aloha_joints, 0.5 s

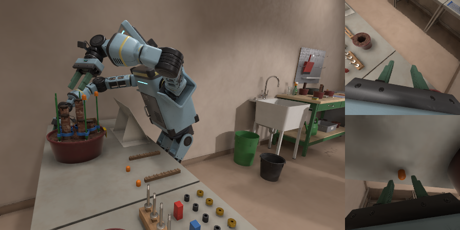R joints 105 30 -116 60 -79 37 -1, 679 -244 802, 36 21 -91, -50 87 0, 47. L joints 149 53 -106 104 -105 93 -100, 560 363 1206, 53 37 -76, 56 -83 -1, 46. Torso joints 445. Base. Camera 607 1177 1301, -49 -83 -25, -87 50 4
[2.602, 0.925, -1.848, 1.820, -1.841, 1.625, -1.747, 0.42, 1.837, 0.520, -2.020, 1.043, -1.380, 0.646, -0.025, 0.42, 0.445, 0.000, 0.000, 0.000]

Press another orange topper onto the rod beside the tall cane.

[2.602, 0.924, -1.848, 1.820, -1.841, 1.625, -1.747, 0.42, 1.783, 0.495, -2.007, 0.984, -1.372, 0.620, -0.060, 0.43, 0.445, 0.000, 0.000, 0.000]
